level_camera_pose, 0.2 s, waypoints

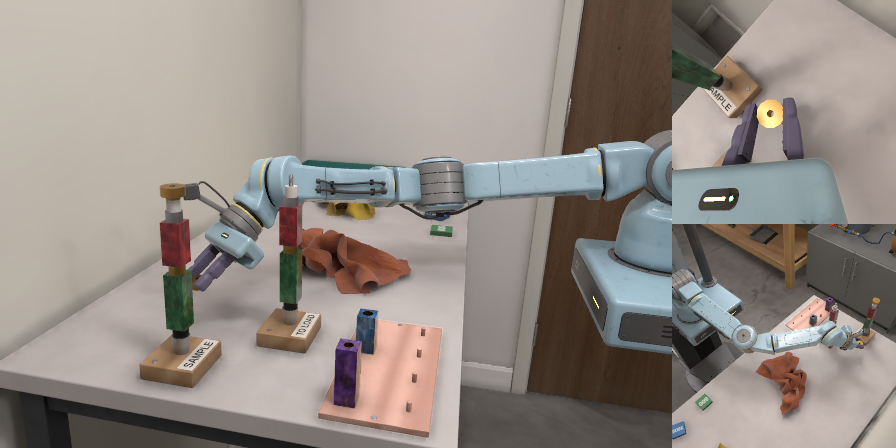R -203 316 769, -61 63 -49, -63 0 78, 28. Base. Camera 399, 1 29 96, 100 -3 0
R449579442439563451437500578028 B500500500

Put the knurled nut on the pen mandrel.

R449566442439563451437500578000
